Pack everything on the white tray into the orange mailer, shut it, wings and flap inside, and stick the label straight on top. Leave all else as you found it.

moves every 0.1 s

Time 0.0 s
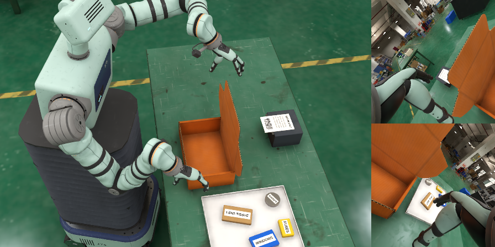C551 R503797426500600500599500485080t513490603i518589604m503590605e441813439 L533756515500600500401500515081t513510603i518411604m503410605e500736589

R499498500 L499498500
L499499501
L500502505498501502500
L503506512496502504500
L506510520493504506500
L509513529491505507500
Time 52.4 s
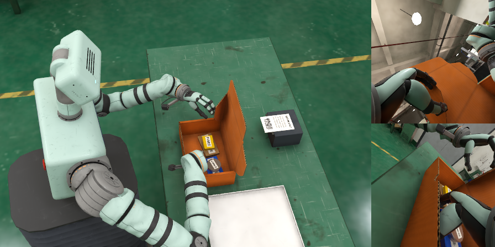C551 R509829463500600500523500597062t513502604i518577605m503576604e504782367 L520794499568550446461587531044t513490605i518433606m504434605e414815527

R499494499i500502500 L452498492501501500500t500500499
R500478499t500497500m500504501 L463496489505505504500t500493499i500506499m500503499
R501463499502500500500t500499500m500501500 L477494488510509508500t501485498i499511498m500506499
R506461496507501497500m500499500 L489493485512510509500t500499500i500499500m499500500
R511464492512503495500t500501500 L497494481513509510500e524484527
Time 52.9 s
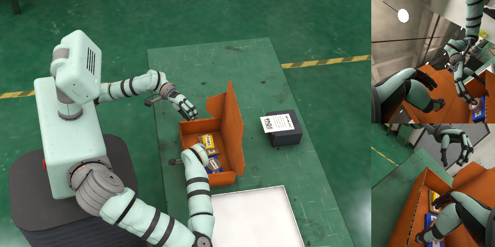C551 R511814463503600508524492597067t513499604i518579605m503579605e507776364 L503792492555566448456575549032t513482604i518438605m503437605e404811537

R516468488515503495500i500499500 L504498480514509510500e533484522
R519472485515503494500 L510504483514508510500i500498500
R521474483515504494500 L513510487514507510500
R521477480515505494500 L512514491514507510500
R519483475515505494500 L508519494514506510500
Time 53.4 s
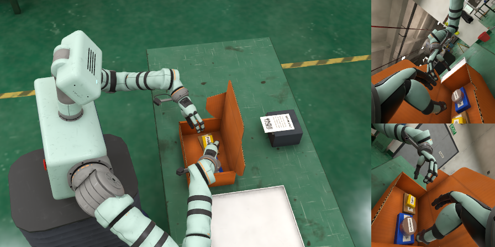C551 R522800454515593535529463588066t513500604i518578605m503579606e500772348 L508799485533587462452550572040t513487604i518434605m503435605e422802547

R516488470516504494500 L504521495514505510500
R511495466515505493500 L499522496515504510500
R508500464515506493500 L496523498515503510500e517490502
R507501463515505494500 L494524500515502511500e515492500
R508501464515505494500 L493525500514501512500
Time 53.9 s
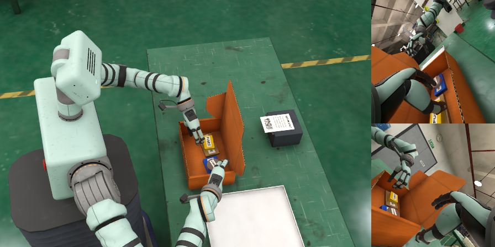C551 R528798438527579555530439573066t513500604i518578605m503579606e482771329 L507812484514598484450521584040t513487604i518434605m503435605e433796549

R511499467515506494500 L494527500513500511500
R516498469514506494500 L496528500511500509500
R521496475514507493500 L498526500507500505500
R525495482514507493500 L499523500
R523495490512506494500 L499517500500500500500
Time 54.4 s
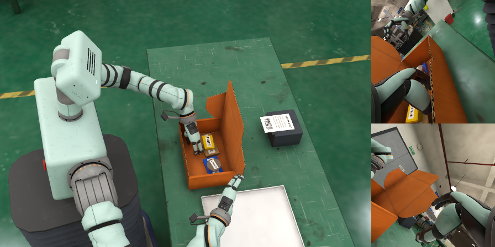C551 R541795423543555571528417548066t513500604i518578605m503579606e471774325 L505828485500600500449500586040t513487604i518434605m503435605e436796546

R517495496508504496500 L498510500
R509497499504502498500 L498504501
Lm501499500
hold
Lm501499501
hold
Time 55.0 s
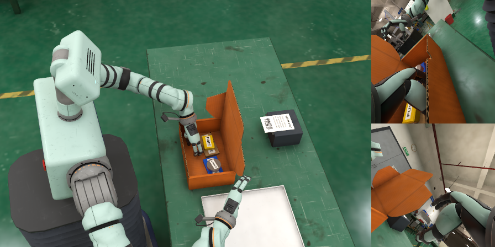C551 R544794422547550573527413542066t513500604i518578605m503579606e472778327 L505829485501600500449500586040t513487604i518435605m504434605e436796546

hold
R499498501 Lt500499501
R499498502
hold
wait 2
R504498509 Lm499500500
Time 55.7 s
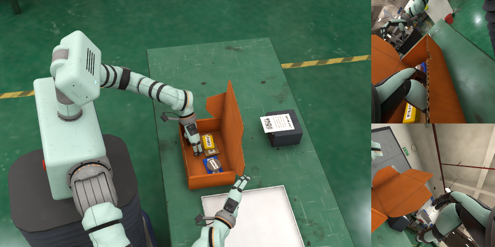C551 R545794423547550573527413542066t513500604i518578605m503579606e472778327 L505829485501600501449500586040t513487605i518434605m504434605e436796546

R508498517 Li501500501
R503499520
R494498519
R481497514 Li500499500
R469498511i501501500
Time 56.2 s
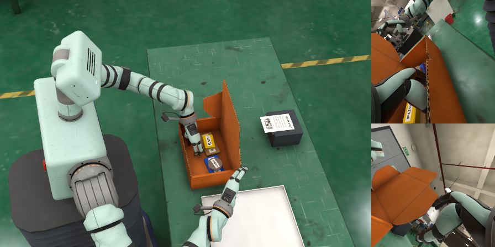C551 R541794431547550573528413542065t513500604i516577606m503579606e472786332 L506829485501600500449500586040t512488605i517435606m503434605e436796546

R465499515i502502500 Lt500499499m501500500
R467499521i502503500
R475498527i503503500 Lt502499499
R484497532 Lt502499500
R493497534500500500500
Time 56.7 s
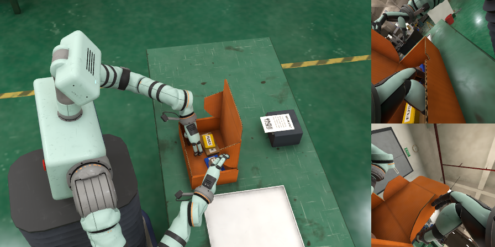C551 R528794444547550573528413542065t513500604i518578606m503579606e461801341 L505829485501600500449501586040t512487604i517434605m504434605e435796546

R501497535i502503499
R510498533 Lt502500500i501500500
R518499529
R522500521 Lt503500500
R522501513i499499500 Lt503500501
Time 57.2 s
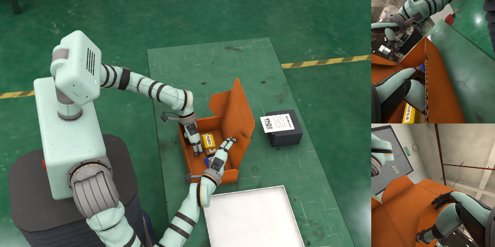C551 R537794459547550573528413541066t513500604i519580605m503577605e470808358 L505829485501600500449501586040t512487604i518434605m504434605e436796546

R514501506 Lm499501500
Rm500502500
Li501500501
Rm500502500
Lt503500501
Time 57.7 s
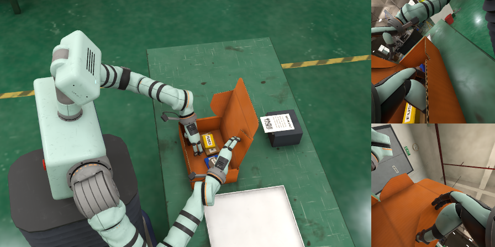C551 R539794460547550573528413542066t513500604i518579605m503578605e473807359 L505829485501600500449500586040t512487605i518434606m503435605e436796546

R498498500t500503500i499495501m500498500 Lt503502500i501498500m500498500
R490498496t500508500i499490500m500492500 Lt503503500
R480499491t500512500i500487500m500488500
R471498487t500512500i500489500m500488500 L498504500t503504500i501498500
R464498485t500511500i500490500m500489500 L498503500i501497500
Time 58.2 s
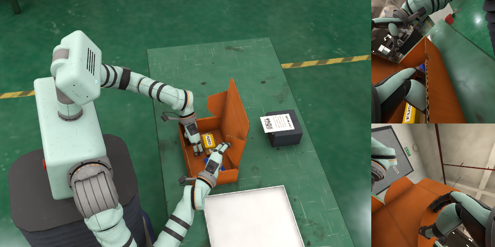C551 R531794456547550573528413542043t513511605i518566605m504567605e465809356 L505829485501600500449500586041t513487604i518434605m503433605e436796546

R458498488t500508500i500495500m500495500 L498497500t503505500
R456497494t500503500i500496500m500496500 L498488500i500497500m501499500
R467489504498498505500t500503500e478508507 L498469501498500499500t500501500e505491507
R483481514496496511500t500504499i500496499m500498499e503509520 L497454504495499498500t498499500i499501500e505485512
R502474521494497513500t500501500i500499500m500499500 L495452514492499497500t498498500e495484519
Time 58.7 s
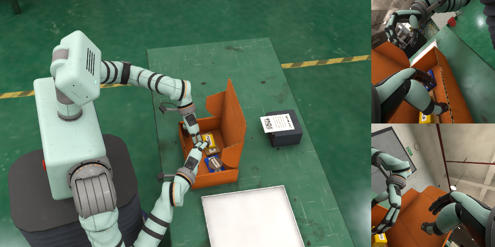C551 R513790456541556572534417545028t513519604i518559605m504560605e452813357 L505817485502600497448504585046t515491604i518431605m504432605e437792550

R515469523492499514500 L491458526489500496500e481488522
R517466523491502514500t500499500 L490470538488501495500t499499500e469493522
R515465521489506512500 L492481547488501495500e465496519
R511465516489509510500 L501488549488502495500e474498512
R508465512489511508500 L513491548489503494500e491499505
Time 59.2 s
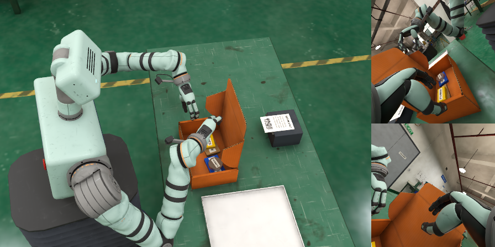C551 R521773467529576558555437555028t513519604i518559605m504559605e479810384 L502802506511596475451527583044t513489604i518432605m504432605e423788560

R505467509490513507500e540473549 L527490541490503494500e511497499
R504469507490514507500e538467540 L537487532491504495500e528494494
R505472506491515506500e534463535 L543484522491505495500
R506474506492515505500e526465535 L546483513492505495500
R507477506492515504500e519468534 L547481503493506495500
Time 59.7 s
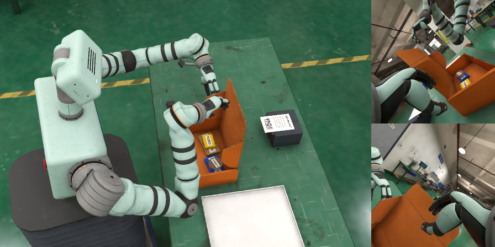C551 R525756473531589534577456546028t513519604i518559605m504559605e498793407 L526794522517587455464548580044t513489604i518432605m504432605e439784556

R510480507492516504500e512470532 L545481492493507496500
R513483507493516503500e507474529 L539486477494507496500
R514486505494516503500e501480529 L531492463494508496500
R515490503494516503500 L519500454494509496500
R516492502495516502500 L509506451495510497500
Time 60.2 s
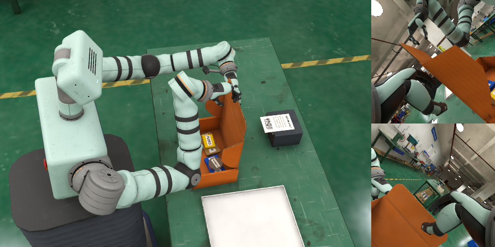C551 R534749476532594513591466525028t513519604i518559605m504559605e499780426 L543791505514579440481561577044t513489604i518432605m504432605e462775540

R513494500496514502500 L503507458496509498500
R509497498496510501500 L500506469497506498500
R504499498498505500500 L499503483499503499500
L499499494500501500500
hold
